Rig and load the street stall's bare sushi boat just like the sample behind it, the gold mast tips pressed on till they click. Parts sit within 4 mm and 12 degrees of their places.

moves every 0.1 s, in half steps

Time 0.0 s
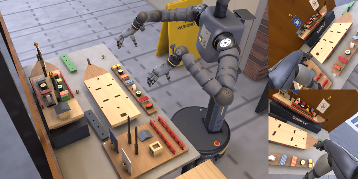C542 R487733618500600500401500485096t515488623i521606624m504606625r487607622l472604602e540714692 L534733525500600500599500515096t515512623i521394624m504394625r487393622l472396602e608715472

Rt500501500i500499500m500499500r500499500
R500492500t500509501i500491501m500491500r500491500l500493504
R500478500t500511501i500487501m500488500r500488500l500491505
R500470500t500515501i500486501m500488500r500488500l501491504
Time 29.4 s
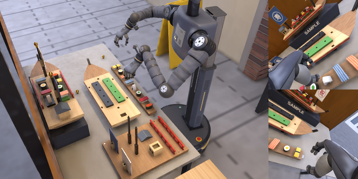C542 R477754658500600500404499472042t515519624i524576625m507575626r490540566l479539560e535726735 L492772583499600500587501548018t515476625i515431626m507456574r490460566l479461560e545751525

B477500500
B490500500
hold
hold
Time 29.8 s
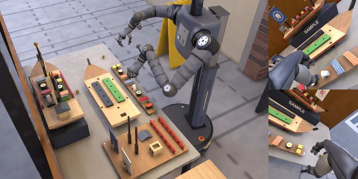C542 R481755660500600500404500472042t515519624i524576625m507575626r490540566l479539560e541726737 L496773584500600500588500548018t515476625i515431626m507456574r490460566l479461560e551751527

hold
hold
hold
hold
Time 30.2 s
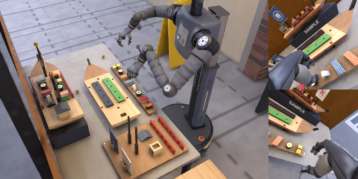C542 R481755660500600500404500472042t515519624i524576625m507575626r490540566l479539560e541726737 L496772584500600500588500548018t515476625i515431626m507456574r490460566l479461560e551751527

hold
hold
hold
hold
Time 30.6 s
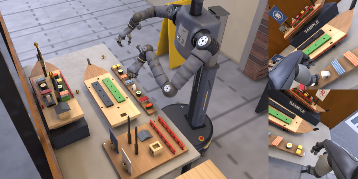C542 R481755659500600500404500472042t515519624i524576625m507575626r490540566l479539560e541726736 L496773584500600500587500548018t515476625i515431626m507456574r490460566l479461560e551751527

Lt500503500i500495500m499500503
Lt500513502i500484502m499500517
Lt500526500i503476501m498475542
Lt500529499i507471499m499451547
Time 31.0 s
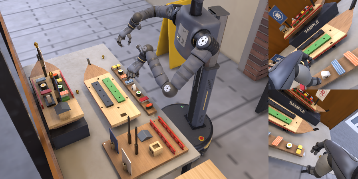C542 R481755659500600500404500472042t515519624i524576625m507575626r490540566l479539560e541726736 L496773584500600500587500548038t515488626i516416628m505455594r490460566l479461560e551751527

Lt500524497i508479497m499441532
Lt500514497m502464510
Li503495499m502480500
hold
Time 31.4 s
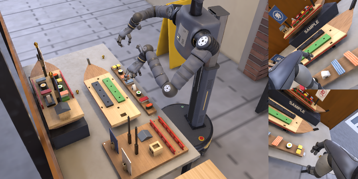C542 R481755659500600500404500472042t515519624i524576625m507575626r490540566l479539560e541726736 L496773584500600500587500548096t515512623i523395624m506399626r490460566l479461560e551751527

hold
R487518487500496500500 L503514500t500490502i500506501m500507500
R474538472500490500500 L503532500t500483502i500512501m500512500
R460558456500484500500 L503546500m500512500
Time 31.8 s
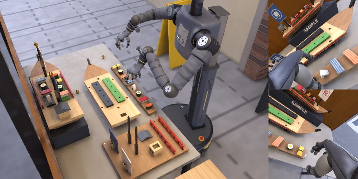C542 R478759657500600500405500468042t515519624i524576625m507575626r490540566l479539560e539730733 L496776584500600500587500548087t515504625i524402627m506401625r490460566l479461560e553752527

R451570449500480500500 L503548500t500489500m500512500
R449574448500480500500 L504540501t500491499i500506499m500512500
R454568452499482502500 L503528500t500490499i500509499m500512500
R465552463499486502500 L503516500t500488500i500510500m500512500
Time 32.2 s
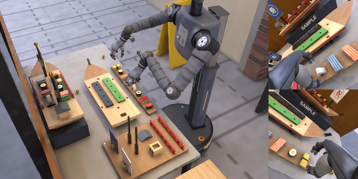C542 R466776645501600500411500454042t515519624i524576625m507575626r490540566l479539560e533742722 L497785584500600500587500548057t515488624i524414625m506418625r490460566l479461560e556755526

R476536476500490503500 Lt500489500i500511500m500512500
R487518487 Lt500490500i500512500m500511500
Lt500493500i500512500m500505500
Lt500498500i500505500m500503500
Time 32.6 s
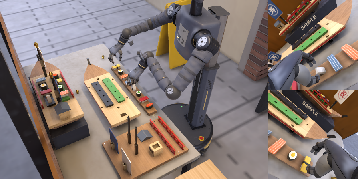C542 R464779642500600500413500451042t515519624i524576625m507575626r490540566l479539560e532745719 L497785584500600500587500548033t515477624i524428626m506429625r490460566l479461560e557755526

Lt500498500i500504500
L498502499t500495499i500503499m500505499r500500499
R500500503 L498518499t500498500i500502500m500502500r499500500
L497536500t501491498i500505499m500505498r500500498l500500498
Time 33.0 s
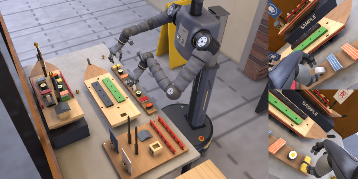C542 R464779643499600500413499451042t515519624i524576625m507575626r490540566l479539560e532745719 L497787584500600500587500548027t515474624i524431625m506432625r490460566l479461560e557756526

L499542502t500502500i500499500m500498500r500500501l501500500e507506501
R500500500 L500536500i500499500
L500522500t499505501m500497501r500500501l500500501
L502508501
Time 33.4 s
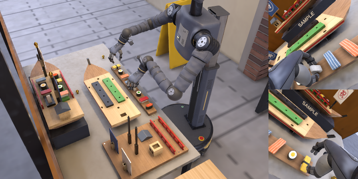C542 R464779643499600500413499451042t515519624i524576625m507575626r490540566l479539560e532745719 L496794584500600500587500548030t515475624i524431625m506431625r490460566l479461560e559757526

hold
Lt500496500i500503500m500504500
Lt500495500i500504500m500505500
Lt500495500i500504500
Lt500496500i500504500m500505500
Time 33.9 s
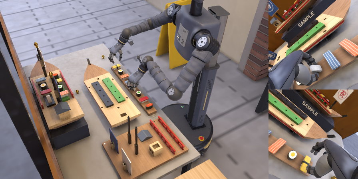C542 R464779643499600500413499451042t515519624i524576625m507575626r490540566l479539560e532745719 L496794584500600500587500548022t515472624i524434625m506435625r490460566l478461560e559757526

Lt500496500i500504500m500505500
Lt500501500i500504500m500501500
Lt500497499i500501499m500501499
Lt501490497i499503499m500504498r500500498l501500499
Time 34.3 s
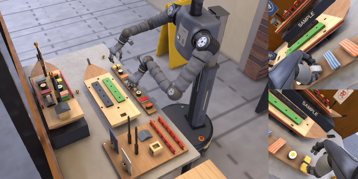C542 R464779643499600500413499451042t515519624i524576625m507575626r490540566l479539560e532745719 L496794584500600500587500548020t515472625i524437625m506437625r490460566l478461560e559757526

Lt502483495i499505498m500507497r500500497l501500497
Lt502482495i499507498m500508497
L500496500t501484495i499508498r500500497l501500497
L500484500m499509497r500500497l501500498
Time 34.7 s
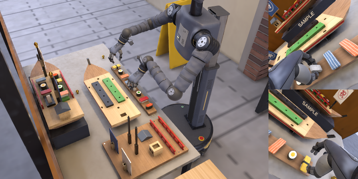C542 R464779643499600500413499451042t515519624i524576625m507575626r490540566l479539560e532745719 L496794584500600500587500549017t515469624i524437625m507437625r490460563l479461557e559757526

L498468499l500500498
L490456490r500500497l500500498
L480450477
L468444460r500499497l500499498
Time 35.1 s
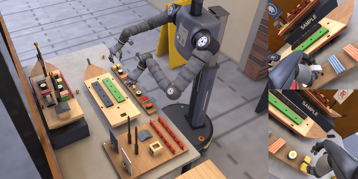C542 R464779643499600500413499451042t515519624i524576625m507575626r490540566l479539560e532745719 L495787582500600500587500548017t515469624i524437625m506437625r490460560l479461554e556755525

L456438446e478462470
L450438441e477456467
L447440438r500499498l500499498
L446446435
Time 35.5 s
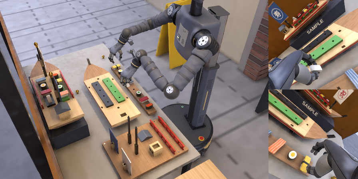C542 R464779643499600500413499451042t515519624i524576625m507575626r490540566l479539560e532745719 L484772569500600500587500548017t515469624i524437625m506437625r490459558l479459552e552746518

L443456433
L441472429r499498499l500499499
L441486429
L440502428
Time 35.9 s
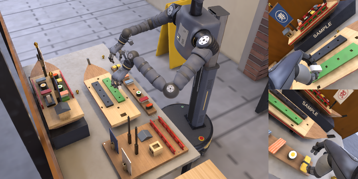C542 R464779643499600500413499451042t515519624i524576625m507575626r490540566l479539560e532745719 L471766554500600500587500548017t515469624i524437625m506437625r490457556l478458551e550740513

L438516429e495480486
L442522432
L449526438
L465526457
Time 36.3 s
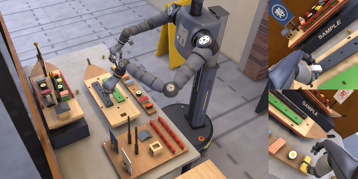C542 R464779643499600500413499451042t515519624i524576625m507575626r490540566l479539560e532745719 L458770539500600500587499548017t515469624i524437625m506437625r490457556l478458551e549736511

L480526477
L492516491
L498506499
hold
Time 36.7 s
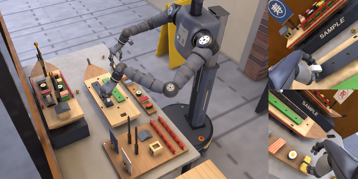C542 R464779643499600500413499451042t515519624i524576625m507575626r490540566l479539560e532745719 L455773536500600500587500548017t515469624i524437625m506437625r490457556l478458551e549737512

hold
L503502502498502503500
L504504505496506505500
L503504502496504505500
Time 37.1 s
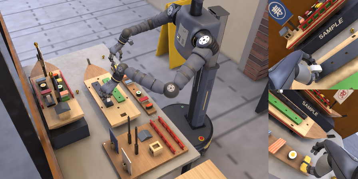C542 R464779643499600500413499451042t515519624i524576625m507575626r490540566l479539560e532745719 L456774537498600498589503546017t515469624i524437625m506437625r490457556l478458551e550737511

L500504500
L500508500
L500510500
L500512500
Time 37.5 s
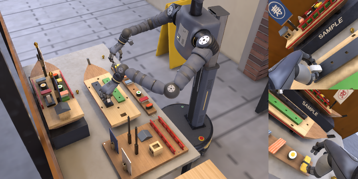C542 R464779643499600500413499451042t515519624i524576625m507575626r490540566l479539560e532745719 L455776536497600498589504546017t515469624i524437625m506437625r490457556l478458551e551738511

L500512500
L501512498
L501510498
L500506500
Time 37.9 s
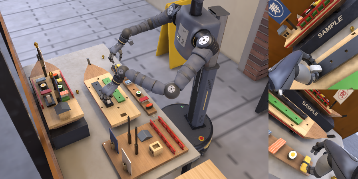C542 R464779643499600500413499451042t515519624i524576625m507575626r490540566l479539560e532745719 L456778536497600498589504546017t515469624i524437625m506437625r490457556l478458551e551739512

Lt500485495
hold
hold
R510506480 Lt500492498i499504499m500504498
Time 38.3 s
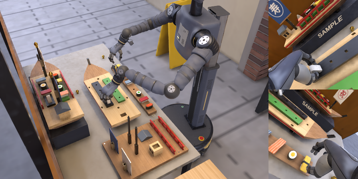C542 R464779643499600500413499451042t515519624i524576625m507575626r490540566l479539560e532745719 L455778536497600498589504546017t515469624i524437625m506437625r490457556l478458551e551739512

R521514460 Lt501500500i500499500m500501500
R529526447 Lt500501500i500498500m500499500
R533536442 Lt500503500i500497500m500497500
R525538458500500497500 Lt500503500i500497500m500496500
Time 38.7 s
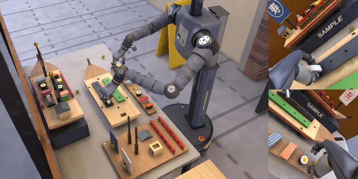C542 R470786631500600500413500451042t515519624i524576625m507575626r490540566l479539560e532751712 L456778536497600498589504546022t515472624i523434625m506435625r490457556l478458551e551739512

R512532479 L500498500i500497500
R505520494 L500480500m500497500r500501502l500501501
L502460501t500501500r500502506l501502505
L504446501r500501505l500502504
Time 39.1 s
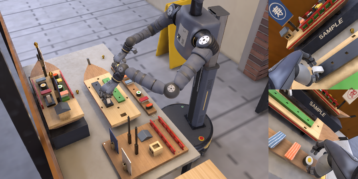C542 R471789630501600500413500451042t515519624i524576625m507575626r490540566l479539560e533754710 L456773537497600498589504546027t515474624i524432625m506432626r490459559l478460553e551738511

L510446503r500501503l501502506e495478486
L529460508501500498500r500502503
L552478515t500505500i500496500m500496500r500502504l501501504
L574500522t500513500i500487500m500488500
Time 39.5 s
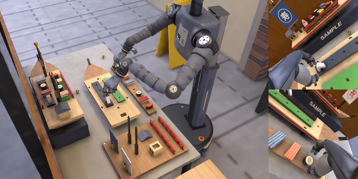C542 R471789630501600500413500451042t515519624i524576625m507575626r490540566l479539560e533754710 L464765539497600499589503546031t515476624i524430625m506429626r490461564l479461559e552736508

L587518525501498498500t500520500i500480500m500481500
L592530526i500484500r500499501
L592538526r500499501e552524479
L590542527501498496500r500499501e550522481
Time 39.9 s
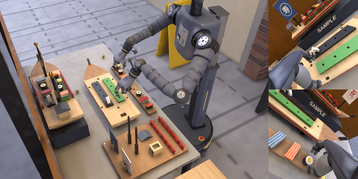C542 R471789630501600500413500451042t515519624i524576625m507575626r490540566l479539560e533754710 L484772545497600499588503547067t515494624i524412625m506412626r490460565l479461559e564742503

L589542526e550522488
L589542526e553524491
L589542526e552524492
L584542525501498498500e548520494
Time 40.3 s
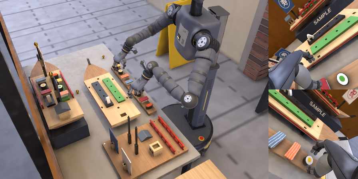C542 R471789630501600500413500451042t515519624i524576625m507575626r490540566l479539560e533754710 L503781550499600499588502548068t515495624i524412625m506412625r490460566l479461559e575747500

L574540522
L552536515
L529530508500500497500
L512516504
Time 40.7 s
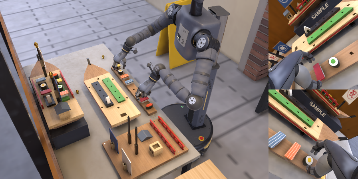C542 R471789630501600500413500451042t515519624i524576625m507575626r490540566l479539560e533754710 L514789553500600500587501549068t515495624i524412625m506412625r490460566l479461559e583750500

hold
L500500500
hold
R500502500
R501512498
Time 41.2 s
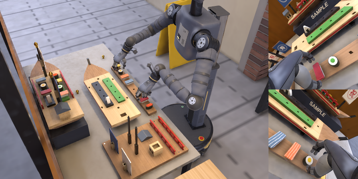C542 R471789630501600500413500451042t515519624i524576625m507575626r490540566l479539560e533754710 L514789553500600500587500549068t515495624i524412625m506412625r490460566l479461559e583750500

R501524498
R501528498
R501524498
hold
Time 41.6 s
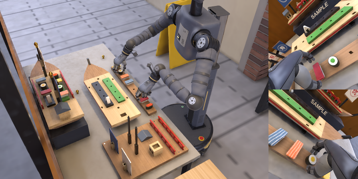C542 R471795629501600500413500451042t515519624i524576625m507575626r490540566l479539560e535755710 L514789553500600500587500549068t515495624i524412625m506412625r490460566l479461559e583750500

R500504500
hold
Rt500504501i500496501m500495500
hold
Rt500505500i500495500m500494500
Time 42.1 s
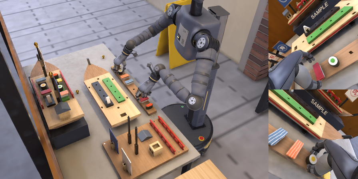C542 R471795629501600500413500451035t515522625i524572626m507571626r490540566l479539560e535755709 L514789553500600500587500549068t515495624i524412625m506412625r490460566l479461559e583750500

Rt500505500i500493500m500494500
Rt500502500i500493500m500494500
Rt499500500i500494500m500499500
Rt500505499i500498499m500498499l500500499
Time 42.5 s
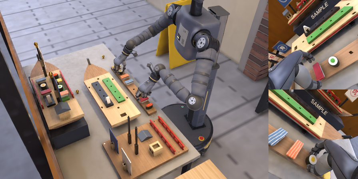C542 R471795629501600500413500451031t515521625i524566626m507568626r490540566l479539560e535755709 L514789553500600500587500549068t515495624i524412625m506412625r490460566l479461559e583750500

Rt501514497i499497499m499495498r500500498l500500498
Rt502520495i499494498m499492497r500500497l501500497
Rt502520495i499492498m499491497
R500490500i499491497m500490496r500500497l501501497
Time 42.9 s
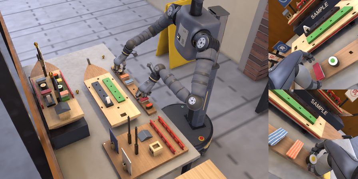C542 R471795629501600500413501451028t515524624i524567626m506568626r490540564l479539557e535755709 L514789553500600500587500549068t515495624i524412625m506412625r490460566l479461559e583750500

R500474500r500500497
R496458492l500500498
R487450475m500490497r500500497l500500498
R477446452
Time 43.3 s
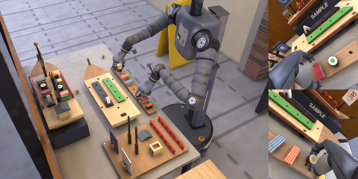C542 R470787627501600500413500451028t515524624i524567625m506568625r490540561l479540555e531754707 L514789553500600499587500549068t515495624i524412625m506412625r490460566l479461559e583750500

R469440433r500500497l500501498
R465438422
R461438419r500501498l500501498
R459444415
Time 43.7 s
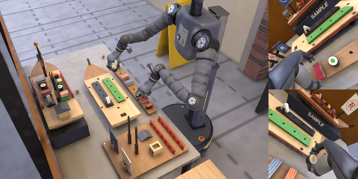C542 R461772609501600500413501451028t515524624i524567625m507568626r490541558l479541552e518753690 L514789553500600499587500549068t515495624i524412625m506412625r490460566l479461559e583750500

R458452411
R457466408500500503500r499501499l500501499
R455480404
R455494404
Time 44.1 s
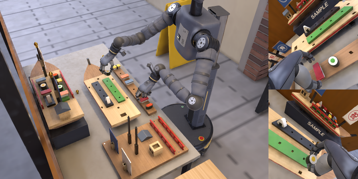C542 R451766588500600500413500451028t515524624i524567625m507568626r490542557l478542551e509748669 L514789553500600499587500549068t515495624i524412625m506412625r490460566l479461559e583750500

R455508404r500501499
R456520407
R458526414
R466528430
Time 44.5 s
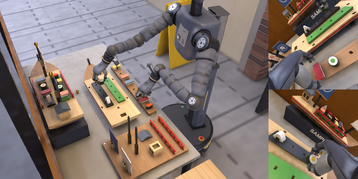C542 R442770569500600501413501451028t515524624i524567625m507568626r490542556l478542551e505741649 L514789553500600499587500549068t515495624i524412625m506412625r490460566l479461559e583750500

R477528454
R487522477
R495512494
hold
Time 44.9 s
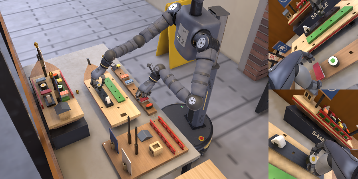C542 R440774564500600500413500451028t515524624i524567625m507568626r490542556l478542551e506738642 L514789553500600500587500549068t515495624i524412625m506412625r490460566l479461559e583750500

hold
hold
R503506500502502501500
R504510498503502502500
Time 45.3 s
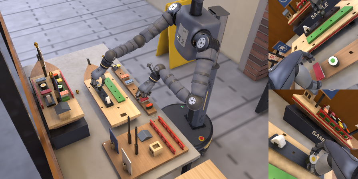C542 R440775564499600501412500452028t515524624i524567625m507568626r490542556l478542551e506738642 L514789553500600500587500549068t515495624i524412625m506412625r490460566l479461559e583750500

R504512498503500502500
R503512500
R502512501
R500512500
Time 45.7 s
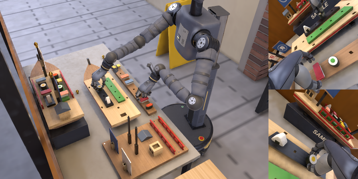C542 R440777564498600502412499452028t515524624i524567625m507568626r490542556l478542551e507739641 L514789553500600500587500549068t515495624i524412625m506412625r490460566l479461559e583750500

R500512500
R500510500
R500506500
hold
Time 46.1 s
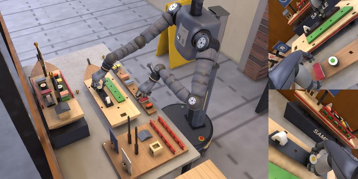C542 R440779564498600502413499452028t515524624i524567625m507568626r490542556l478542551e507740641 L514789553500600500587500549068t515495624i524412625m506412625r490460566l479461559e583750500

hold
Rt502514497i499494499m499492498 L499512502
Rt501505499i500498499m500497499 L499522502
Rt500499500i500501500m500501500 L500524500
